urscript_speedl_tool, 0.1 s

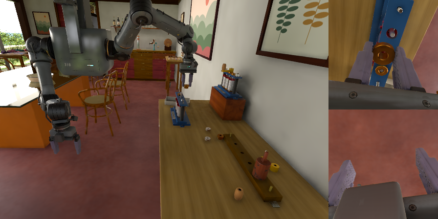R -446 519 662, 0 100 0, -100 0 -3, 94. L 144 260 991, 1 100 0, -100 1 -9, 32. Base. Camera 1303, 1 40 92, 100 -4 0

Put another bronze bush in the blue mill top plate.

speedl(in_tool([0.000, 0.000, 0.000, 0.00, 0.00, 0.00]), a=5) # right
rq_move(0) # right
speedl(in_tool([-0.137, 0.058, 0.090, -0.03, -0.05, 0.14]), a=5) # left
rq_move(198) # left
set_base([0.000, 0.000, 0.00])
